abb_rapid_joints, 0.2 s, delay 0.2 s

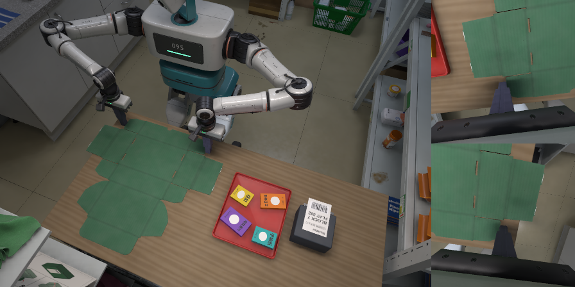R joints 101 49 -103 122 -87 82 -108, 374 -187 12, 0 -1 -100, 0 -100 1, 0. L joints 104 52 -106 123 -86 82 -111, 375 207 15, 0 1 -100, 0 -100 -1, 0. Torso joints 271. Base. Camera 933 464 1004, -50 -20 -84, -36 93 -1
T_ROB_R: MoveAbsJ [100.9,49.0,-103.5,122.3,-86.8,82.2,-107.7], vmax, fine, tool0;
T_ROB_R: g_MoveTo 0.0;
T_ROB_L: MoveAbsJ [103.6,52.0,-106.2,122.7,-86.0,81.7,-110.7], vmax, fine, tool0;
T_ROB_L: g_MoveTo 0.0;
Set_torso [271.4];
Set_base [0.0,0.0,0.0];

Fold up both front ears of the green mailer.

T_ROB_R: MoveAbsJ [100.8,48.9,-103.4,122.3,-86.8,81.9,-107.8], vmax, fine, tool0;
T_ROB_L: MoveAbsJ [106.3,50.6,-103.1,122.2,-81.5,84.4,-110.1], vmax, fine, tool0;
Set_base [-0.1,0.0,0.0];
